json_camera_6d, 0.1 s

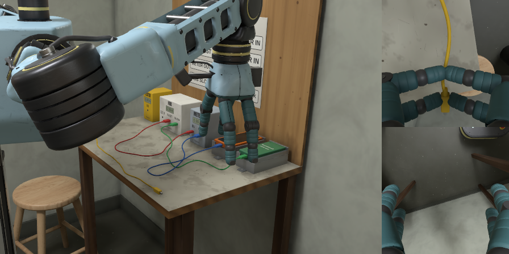R 59 23 684, -3 95 32, -29 -31 90, 112, tips 19 -66 131, 19 66 131, -19 66 131, -19 -66 131. L -399 -29 1537, 0 96 28, -94 9 -33, 0, tips 19 5 107, 19 -6 107, -19 -10 106, -19 10 106. Base. Camera 520, 2 -95 -32
{"right": {"position": [0.059, 0.023, 0.684], "rotation": [-0.956, 0.069, -0.286, -0.293, -0.309, 0.905], "gripper": 0.112, "thumb": [0.019, -0.066, 0.131], "index": [0.019, 0.066, 0.131], "middle": [-0.019, 0.066, 0.131], "ring": [-0.019, -0.066, 0.131]}, "left": {"position": [-0.399, -0.029, 1.537], "rotation": [0.347, 0.260, -0.901, -0.938, 0.092, -0.335], "gripper": 0.000, "thumb": [0.019, 0.005, 0.107], "index": [0.019, -0.006, 0.107], "middle": [-0.019, -0.010, 0.106], "ring": [-0.019, 0.010, 0.106]}, "base": [0.000, 0.000, 0.000]}

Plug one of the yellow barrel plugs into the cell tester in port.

{"right": {"position": [0.060, 0.023, 0.685], "rotation": [-0.956, 0.069, -0.286, -0.293, -0.309, 0.905], "gripper": 0.112, "thumb": [0.019, -0.066, 0.131], "index": [0.019, 0.066, 0.131], "middle": [-0.019, 0.066, 0.131], "ring": [-0.019, -0.066, 0.131]}, "left": {"position": [-0.362, -0.041, 1.563], "rotation": [0.026, 0.280, -0.960, -0.999, -0.011, -0.030], "gripper": 0.000, "thumb": [0.019, -0.007, 0.097], "index": [0.019, 0.012, 0.091], "middle": [-0.019, 0.006, 0.094], "ring": [-0.019, -0.006, 0.092]}, "base": [0.000, 0.000, 0.000]}
